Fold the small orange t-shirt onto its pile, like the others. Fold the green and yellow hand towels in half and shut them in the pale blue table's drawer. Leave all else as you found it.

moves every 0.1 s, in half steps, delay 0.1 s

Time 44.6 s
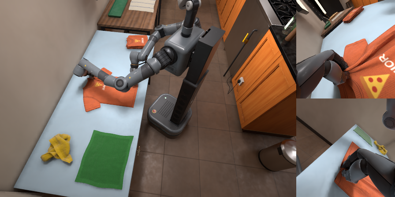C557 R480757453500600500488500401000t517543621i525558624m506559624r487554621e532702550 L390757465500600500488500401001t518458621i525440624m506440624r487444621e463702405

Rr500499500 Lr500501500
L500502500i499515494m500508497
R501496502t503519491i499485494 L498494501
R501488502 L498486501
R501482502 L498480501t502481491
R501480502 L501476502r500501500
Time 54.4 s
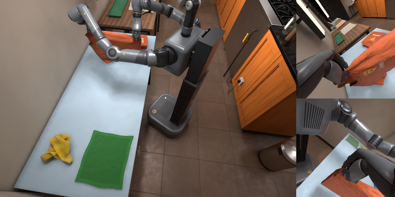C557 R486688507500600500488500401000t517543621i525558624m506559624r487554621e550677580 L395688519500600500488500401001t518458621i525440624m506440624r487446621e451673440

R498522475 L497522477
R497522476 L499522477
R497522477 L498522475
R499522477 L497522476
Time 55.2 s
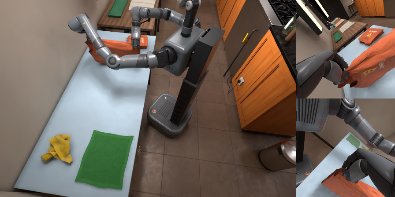C557 R484698496500600500488500401000t517543621i525558624m506559624r487554621e546681577 L394698509500600500488500401001t518458621i525440624m506440624r487446621e451680430

R498522475e494500496 L497522476
R497520477e493510492 L497522476
R497522477e492512490 L499522477
R497522476 L499522477
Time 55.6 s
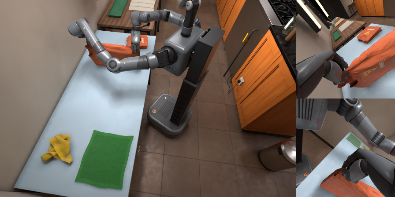C557 R484703491500600500488500401000t517543621i525558624m506559624r487554621e544682575 L393703503500600500488500401001t518458621i525440624m506440624r487446621e452683425

R499522477 L497522476
R499522477 L497522476
R497522477 L497522477
R497522476 L497522477
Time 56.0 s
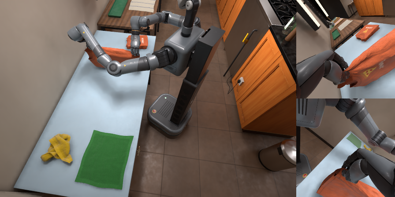C557 R483708486500600500488500401000t517543621i525558624m506559624r487554621e542684573 L392708498500600500488500401001t518458621i525440624m506440624r487446621e453685421

R498522475 L498522475
R499522477 L498522475
R499522477 L499522477
R498520475 L497522477
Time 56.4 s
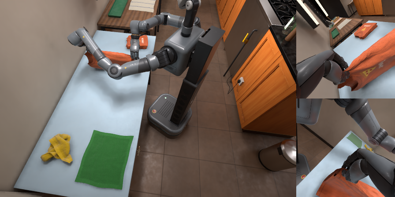C557 R483713480500600500488500401000t517543621i525558624m506559624r487554621e539686570 L392713493500600500488500401001t518458621i525440624m506440624r487446621e454687417

R497522477 L497522477
R497522477 L497522476
R497522477 L497522476
R499520477 L497520477
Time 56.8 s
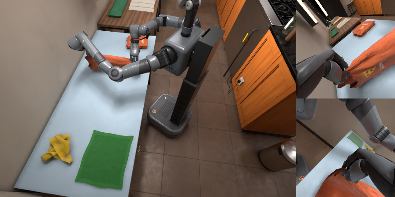C557 R482718475500600500488500401000t517543621i525558624m506559624r487554621e537688567 L391718487500600500488500401001t518458621i525440624m506440624r487446621e455689413

R498512486 L499512487
R500504496
hold
hold
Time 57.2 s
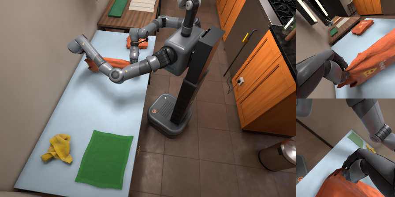C557 R482721473500600500488500401000t517543621i525558624m506559624r487554621e536689566 L391720485500600500488500401001t518458621i525440624m506440624r487446621e456690412

hold
hold
hold
hold
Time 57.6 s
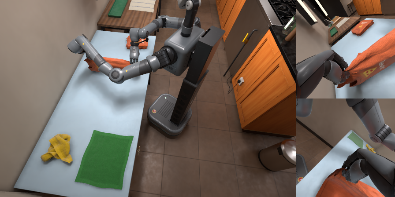C557 R482721473500600500488500401000t517543621i525558624m506559624r487554621e537689566 L391720485500600500488500401001t518458621i525440624m506440624r487446621e456690412

hold
hold
hold
hold
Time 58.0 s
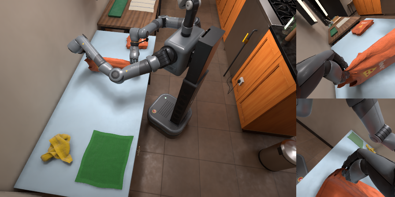C557 R482721473500600500488500401000t517543621i525558624m506559624r487554621e537689566 L391720485500600500488500401001t518458621i525440624m506440624r487446621e456690412

hold
hold
R501500497 L501500497
R500500489 L499500487
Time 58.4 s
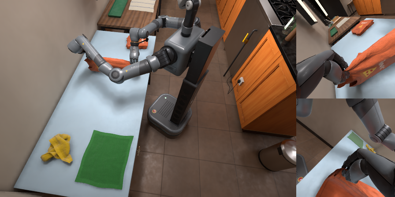C557 R482721473500600500488500401000t517543621i525558624m506559624r487554621e536689566 L391720485500600500488500401001t518458621i525440624m506440624r487446621e456690412

R498500479 L497500477
R498500473 L498500473
R497502471 L498500473
R498502473 L498500475
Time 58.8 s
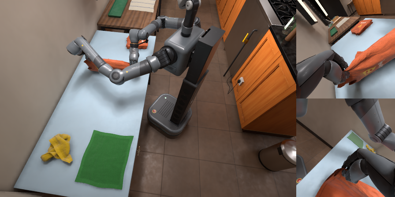C557 R481721467500600500488500401000t517543621i525558624m506559624r487554621e534689562 L390720480500600500488500401001t518458621i525440624m506440624r487446621e457690409

R498502475 L497500476
R497500476 L497502476
R498500473 L498502473
R498502473 L498500473
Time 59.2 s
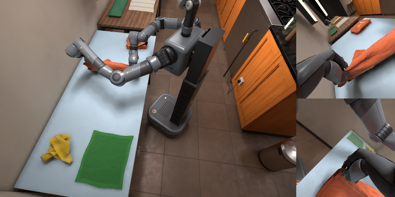C557 R480721462500600500488500401000t517543621i525558624m506559624r487554621e531688558 L389721474500600500488500401001t518458621i525440624m506440624r487446621e458689406

R498502475 L498500473
R498500475 L498502473
R498500475 L497502477
R498500486 L498500486
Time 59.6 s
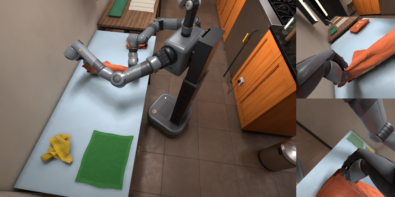C557 R480722456500600500488500401000t517543621i525558624m506559624r487554621e528688554 L389721468500600500488500401001t518458621i525440624m506440624r487446621e459689404

hold
hold
hold
hold
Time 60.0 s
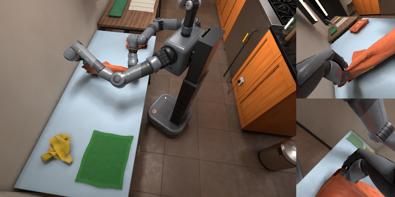C557 R480721456500600500488500401000t517543621i525558624m506559624r487554621e528688554 L389721468500600500488500401001t518458621i525440624m506440624r487446621e459689403

hold
hold
R500500500
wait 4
R503500512 L503500512
R503500524 L503500524
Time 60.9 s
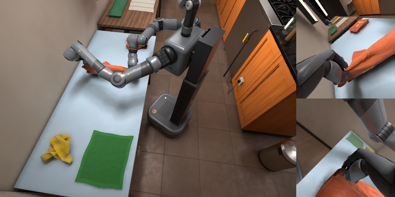C557 R479722456500600500488500401000t517543621i525558624m506559624r487554621e528688555 L389721468500600500488500401001t518458621i525440624m506440624r487446621e459689404

R504500531 L504500531
R504502531 L504500531
R504502526 L503500529
R504500526 L504500526
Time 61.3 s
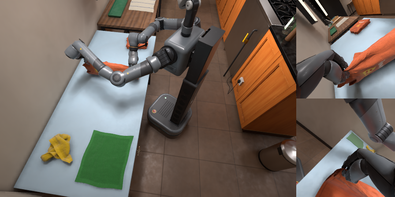C557 R480722462500600500488500401000t517543621i525558624m506559624r487554621e531689559 L389721474500600500488500401001t518458621i525440624m506440624r487446621e458690407

R505500528 L504502526
R505502528 L503502529
R503510524497500499500 L502508525498500501500
R503518523494500500500 L502518521496500502500
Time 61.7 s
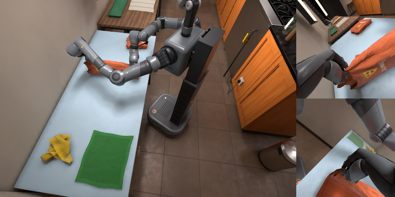C557 R481722468500600500488500401000t517543621i525558624m506559624r487554621e535690563 L390722480500600500488500401001t518458621i525440624m506440624r487446621e457691410

R502522521494500500500 L504522520496500502500
R504522520494500500500 L504520520496500500500
R504522520494500500500 L504520520496500500500e496500512
R502522521494500500500 L504522520496500502500
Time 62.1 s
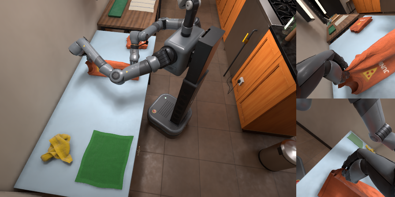C557 R482728473499600494488494401000t517543621i525558624m506559624r487554621e540695567 L391727485500600496488496401001t518458621i525440624m506440624r487446621e456692413

R502522521494500500500e522512517 L502522521496500502500
R504522520492500501500e525512518 L502522521496500502500
R504522520492500501500 L502522521496500500500
R504522520494500502500 L504522520496500500500
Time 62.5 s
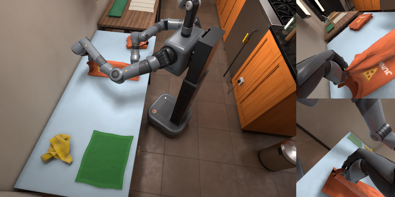C557 R482732477499599489488489401000t517543621i525558624m506559624r487554621e545698570 L391732489499600493488493401001t518458621i525440624m506440624r487446621e456693417

R504522520494500502500 L504522520494500502500
R504522520494500500500 L502520521m500508497
R502520521494500500500 L502520521496500502500
R503522523494500500500 L503522518496500500500
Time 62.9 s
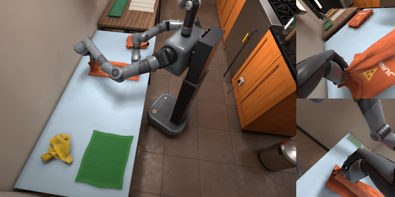C557 R483737482498599484488484402000t517543621i525558624m506559624r487554621e550702572 L392737494499599490488489401001t518458621i525440624m506441624r487446621e455694421

R504522520494500500500 L504522520496500500500t502480491
R504522520494500500500 L502520521494500502500
R503518523494500500500 L503516523
R503514523494500500500 L503514523498500501500
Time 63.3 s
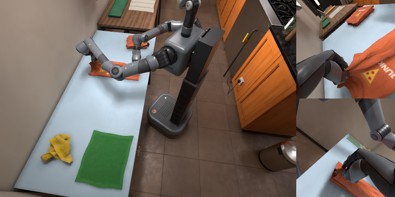C557 R483742486497598479488479403000t517543621i525558624m506559624r487554621e555705574 L392741498498599486488486402001t518458621i525440624m506441624r487446621e455696425

R505514522496500500500 L503514523497500499500
R503514523496500500500 L503512523496500502500i499516494
R503512523496500500500 L504514520496500502500
R503512523496500502500 L505514522
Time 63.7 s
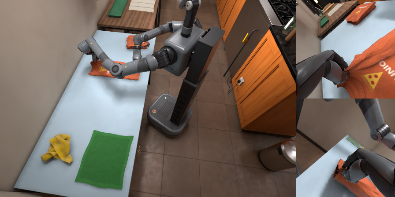C557 R484745491497597475488475404000t517543621i525559624m506559624r487554621e560706575 L393745503498599484488484402001t518458621i525440625m506441624r487446621e455696430

R503514523494500502500 L503512523498500501500
R505514522494500500500 L503512523496500502500m500508497
R503514524496500500500 L503514523496500502500
R503514524496500500500 L503512523r500501500
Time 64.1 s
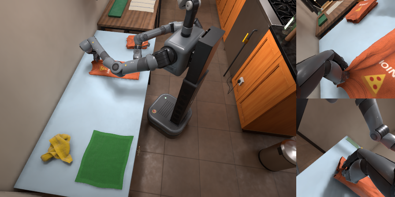C557 R484748495496596472489471405000t517543621i525559624m506559624r487554621e564708576 L394747507498598482488481402001t518458622i525441625m506441624r487446621e455696435

R503514523496500500500 L503512523498500501500
R504512520496500500500 L503514523496500500500
R505514522494500502500 L503514523
R503514524494500502500 L503512523496500502500
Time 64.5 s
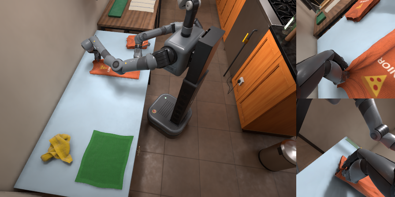C557 R485751500496595468489468406000t517543621i525559624m506559624r487554621e567710576 L394750513498598479488479403001t518458622i525441625m506441625r487446621e456696442

R503514523496500500500 L503512523
R503514523496500500500 L503512524498500501500
R503514523496500500500 L503514523498500501500
R504512520496500500500 L502512521498500501500
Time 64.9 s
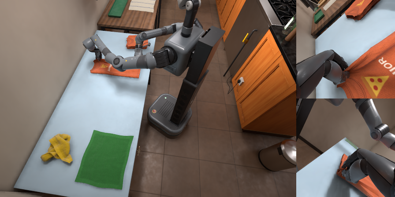C557 R486754506496593464489464407000t518543621i525559624m506559624r487554621e570711577 L395754518497597477488477403001t518458622i525441625m506441625r487446621e457696448

R503508512 L501506513498500501500
R502502504
L500500500
hold
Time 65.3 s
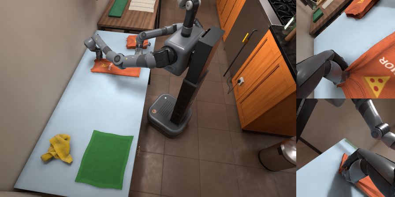C557 R486755508495593463489463408000t518543621i525559624m506559624r487554621e571712577 L395755520497597476488476404001t518458622i525441625m506441625r487446621e457695450

hold
R499500503t502516493i499487495m500493497 L501498502t502482492i499514495
R500500504t502513495i499489496m500494498 L502498504t501485494i499512496m500506497
R502498506t501508497i499492497m500496498r500501500 L500498506t500491497i499509497m500504498r500498500
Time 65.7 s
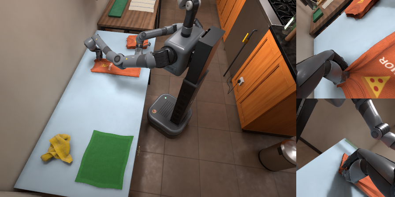C557 R486755508496593463489463408000t517543621i525559624m506559624r487554621e571712577 L395755520497597476488476404001t518459622i525441625m506441624r487446621e457695451

R502498506t500498501i500498499m500500499r500505500 L500500506t499501500i500503499m500501499r500495500
R500500506t499489502i500504500m500504500r499507499 L500500506t499509501i500496500m500496500r499493499
R500500506t499489502i500503500m500503500r499506500 Lt499508501i500498500m500498500
R500500504t500485502i501508501m500507501r499508500 L502498504t499513501i501492500m500493500r499492500
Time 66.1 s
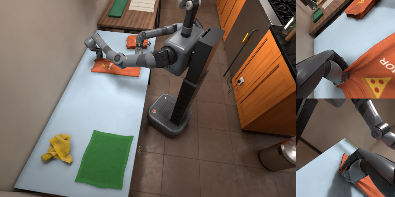C557 R486755509496593463489463408007t517537622i525560624m506561624r486559621e571711577 L395754521497597476488476404008t517464623i525440624m506439624r486441621e457694452

R502500504t500494501i500503500m500502500r500504500 L502498504t500506501i500497500m500497500r500496500
R502498506t500494500i501506500m500506500r499507500 L500498506t500507500i501494500m500494500r499493500
R500498506t500499500i500502500m500502500r500502500 L500500504t500502500i500498500m500498500r500497500
R500500504t500495500i501506500m500506500r499506500 L502500506t500505500i501494500m500494500r499493500
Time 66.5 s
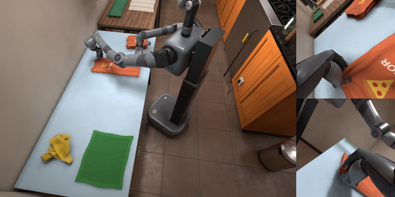C557 R486755510496593463489463408024t517527624i525567625m506567625r486567621e572711577 L395754522497597476488476404024t517474623i525433624m506433624r486433621e458694453

R500500504t500498500i500502500m500502500r500502500 L502500506t500502500i500497500m500498500r500497500
R502500504t500494500i501506500m500506500r499507500 L500498506t500506500i501494500m500494500r499494500
R502498506t500498500i500502500m500502500r500502500 L500498506t500502500i500498500m500498500r500498500
R501494508t500495500i500504500m500504500r500504500 L500494506t500504500i500496500m500496500r500496500
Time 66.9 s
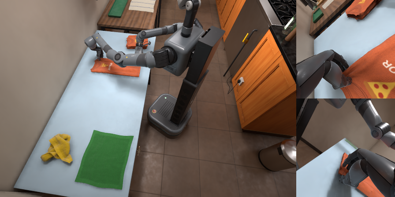C557 R486755511496593463489463408032t517523624i526571625m506571625r485572621e572711577 L395754524497597476488476404032t517477623i526429624m506429624r485428621e458694455

R501490508t500498500i500501500m500501500r500501500e503490507 L500490506
R501488508t500497500i500502500m500502500r500502500e503488507 L501488508502500499500t500503500
R502490510i500502500m500502500r500502500 L502490510i500499500m500498500r500499500
R502490510 L502488510502500499500i500499500r500499500
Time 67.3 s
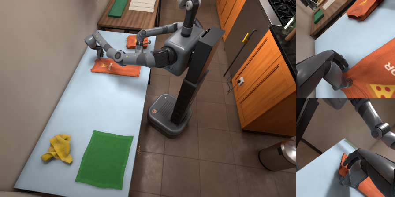C557 R487753513495593463489463408037t517520624i526573625m506574625r485574621e573709579 L396752525497597477488477403038t517480623i526426625m506426624r485426621e458692456

R502488510t500499500 L502488510502500499500t500501500
R500488511r500501500 L502488510
R501490508t500499500i500501500m500501500 L501490508502500499500t500501500i500499500m500499500r500499500
R501490508 L501490508
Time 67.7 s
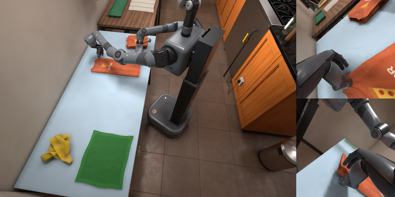C557 R487750516496593463489463408040t516519624i526575625m506575625r485575621e573708580 L396750528498598478488478403040t516481623i526425625m506425624r485425621e458691458

R501486508t500497500i500502500m500502500r500502500 L501486508504500500500t500503500i500497500m500497500r500497500
R500470506509500501500t500497500i500503500m500503500r500503500 L500470506511500500500t500503500
R501454502517500500500i500502500m500502500 L500454500514500498500
R501446497521500498500t500496500i500504500m500504500r500504500 L501446497516500498500t500504500i500496500m500497500r500496500
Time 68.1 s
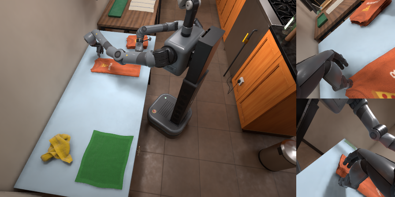C557 R487745517495594467489467406045t516516624i526577625m506578625r485578621e573704582 L396745530498599484488484402045t516484623i526422625m506422624r485422621e457691454

R501446497522500495500t500498500i500502500m500502500r500502500 L501446497518500497500i500498500r500497500
R500446500522500495500t500495500i500505500m500505500r500505500 L499446498518500497500t501505500i500495500m500495500r500495500
R500450500519500499500e479456513 L500452500516500498500e492494469
R500470500511500500500 L500470500511500500500t500503500
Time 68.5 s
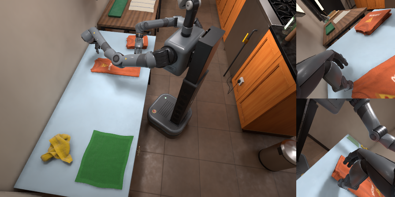C557 R487734517498599483488483402052t516513624i527581625m506582625r484582621e569695585 L396733529500600497488497401053t517488623i527419625m506418624r484418621e455691446

R500490500504500498500
hold
hold
hold
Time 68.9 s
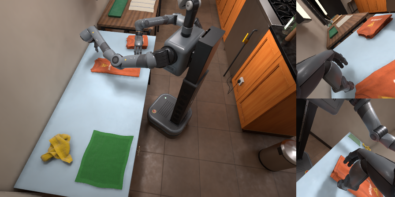C557 R487731518498599486488486402056t516511624i527583625m506583625r484583621e568694585 L396731529500600500488500401057t517490623i527417625m506417624r484417621e454691445

hold
R484502498502512499500t501498500i500501500m500501500r500501500 L513502484500488500500t500501500i500499500m500499500r500499500
R465506499502524499500i500502500m500502500r500502500 L527506470499476498500i500498500m500498500r500498500
R460506497502528499500 L532508461502470499500
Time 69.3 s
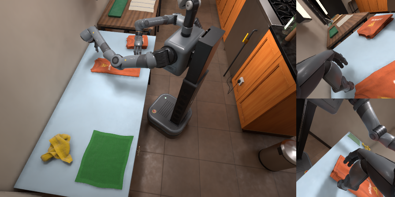C557 R483732518498599487479487403058t517509624i527584625m506584625r484584621e567694585 L399731526500600500497500400058t517490623i527416625m506416624r484416621e455695438

R459506495503528497500t500498500i500502500 L532508461502470499500t500502500r500498500
R460508497503530497500m500501500r500501500 L534508462499472498500i500499500m500499500
R459508499504530498500t500498500m500501500r500501500 L532506463499472498500t500502500i500499500m500499500
R461506499502528499500i500501500m500501500r500501500 L531508464500472500500i500499500m500499500r500499500
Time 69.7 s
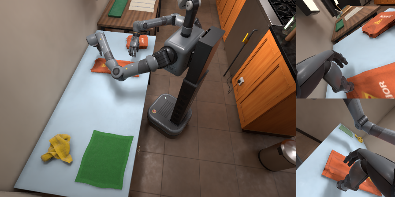C557 R475733517498599489460489409061t517508624i527585625m506585625r484586621e563694583 L405733519500600500517500401061t516492623i527415625m506415624r484414621e458701421

R460506497502528499500i500501500m500502500r500502500 L532508463500472500500t500502500i500498500m500498500r500499500
R461508499504530498500t500499500i500501500 L532508463500472500500
R461506499504530498500t500498500i500502500m500502500 L531508464499472498500r500498500
R461506499504528498500r500501500 L531508464499472498500i500499500
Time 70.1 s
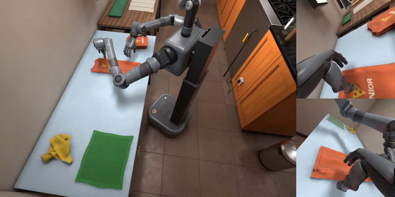C557 R466735517497600492441492420063t517507624i527586625m506587625r484587621e559694581 L412734511500600501538501407064t516494623i527413625m506413624r484413621e463704409

R459508499504528498500m500501500r500501500 L532508463498470501500t500501500i500499500m500499500
R460508497502528499500i500501500r500501500 L532508463498470501500i500499500
R460506497502530499500t500499500i500501500m500501500r500502500 L532506463499472498500t500502500i500498500m500498500r500499500
R461506499504530498500i500501500 L531506464499472498500
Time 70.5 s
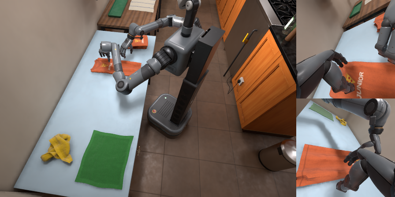C557 R457736516497600494425494434066t517505624i527588625m506588625r484588621e554695578 L419736502500600500558500418066t516494623i527412625m506412624r484412621e468706400

R461508499504528498500t500498500i500502500m500502500 L531508464500472500500m500498500r500498500
R461508499504528498500r500501500 L531508464500472500500
R460508497504528498500t500498500m500502500r500501500 L532506463500472500500t501502500i500499500
R458506498504528498500 L532508461499472498500m500499500r500499500
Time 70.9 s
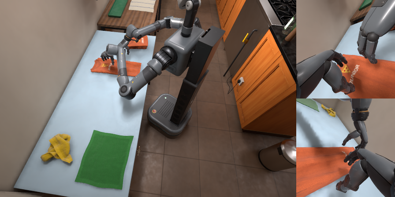C557 R448738516499600497412497452069t517504624i527590625m506590625r484590621e548696573 L425737494500600501574501433069t516496623i527411625m506410624r484410621e474708392

R459506499504530498500t500498500i500501500r500502500 L530508462497472499500t500502500i500498500m500499500r500499500
R461506499502530499500t500499500m500501500 L531506464498472501500r500499500
R462506498502526499500i500501500r500501500e472498475 L530506466500474500500m500499500e521502478
R478504498502516499500e481494484 L518504480500484500500
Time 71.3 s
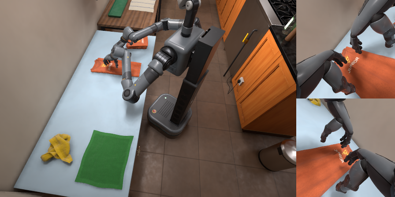C557 R438740516500600499403500475072t517502624i528591625m506591625r483592621e541697567 L433739485500600501588500452072t517498623i528409625m506409624r483409621e480709387

L506502493
hold
L501500502499500498500
hold
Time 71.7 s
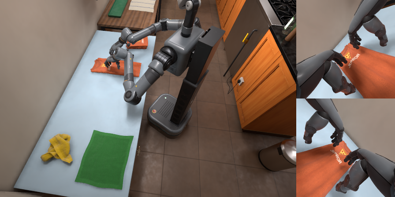C557 R438740516500600500403500478072t517502624i528591625m506591625r483592621e540696566 L434739484500600500589500454073t517498623i528409625m506409624r483409621e480709386

hold
R499510498 L500512500
R498522496 L501522502
R500528494 L501526502
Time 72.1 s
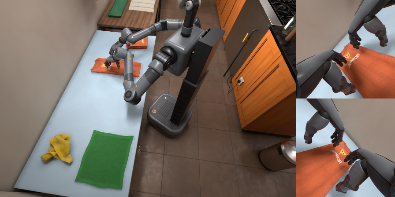C557 R437741516500600500403500477072t517502624i528591625m506591625r483592621e540697566 L434741484501600500589500454073t517498623i528409625m506409624r483409621e481710386

R500526494 L499526503
R500524494 L501526502
R500524494 L501524502
R500526494 L501526502
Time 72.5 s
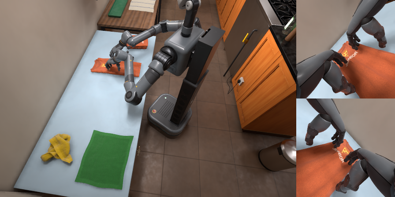C557 R437747514500600500403500477072t517502624i528591625m506591625r483592621e540700564 L434747485500600500589500454073t517498623i528409625m506409624r483409621e482712387

R500524494 L501526502
R498520496 L500520500
R500514500 L500514500
R501514502 L500514500
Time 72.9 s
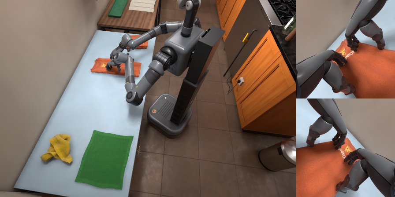C557 R437752513500600500403500477072t517502624i528591625m506591625r483592621e540702563 L434752485500600500589500454073t517498623i528409625m506409624r483409621e483713387

R500512500 L500512500
R500508500 L500506500
L500502500
hold
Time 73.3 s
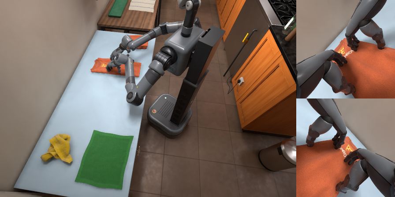C557 R437754513500600500403500477072t517502624i528591625m506591625r483592621e541703562 L434754485501600500589500454073t517498623i528409625m506409624r483409621e484714387

hold
R500502500 L500502500
R500506500 L500506500
hold
hold
